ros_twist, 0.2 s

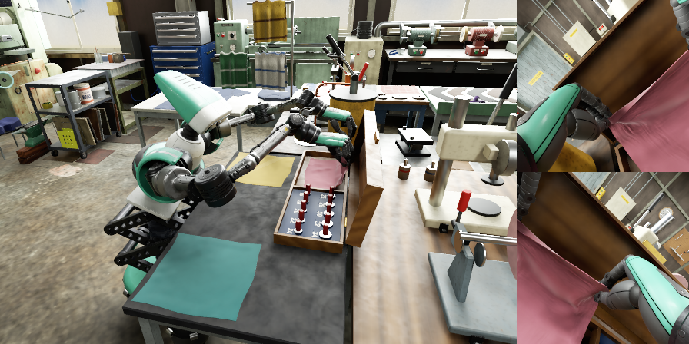R 746 -118 110, 43 -4 -90, 90 3 43, 0, tips 14 40 126, 24 49 125, 7 53 127, -10 43 56, -22 42 51. L 767 79 118, 42 -4 -91, -88 22 -42, 0, tips 14 -46 122, 24 -53 126, 5 -51 125, -10 -43 56, -22 -42 51. Base. Camera 633 -1125 606, -16 87 -47, 99 16 -3

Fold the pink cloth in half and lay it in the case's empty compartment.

right_twist: {linear: {x: 0.024, y: -0.004, z: -0.029}, angular: {x: 0.00, y: -0.16, z: -0.01}}
right_gripper: {position: 0.000}
right_thumb: {thumb_x: 0.000, thumb_y: 0.000, thumb_z: 0.000}
right_index: {index_x: 0.000, index_y: 0.000, index_z: 0.000}
right_middle: {middle_x: 0.000, middle_y: 0.000, middle_z: 0.000}
right_ring: {ring_x: 0.000, ring_y: 0.000, ring_z: 0.000}
right_little: {little_x: 0.000, little_y: 0.000, little_z: 0.000}
left_twist: {linear: {x: 0.023, y: -0.004, z: -0.029}, angular: {x: -0.02, y: -0.15, z: 0.00}}
left_gripper: {position: 0.000}
left_thumb: {thumb_x: 0.000, thumb_y: 0.000, thumb_z: 0.000}
left_index: {index_x: 0.000, index_y: 0.000, index_z: 0.000}
left_middle: {middle_x: 0.000, middle_y: 0.000, middle_z: 0.000}
left_ring: {ring_x: 0.000, ring_y: 0.000, ring_z: 0.000}
left_little: {little_x: 0.000, little_y: 0.000, little_z: 0.000}
cmd_vel: {linear: {x: 0.000, y: 0.000}, angular: {z: 0.00}}
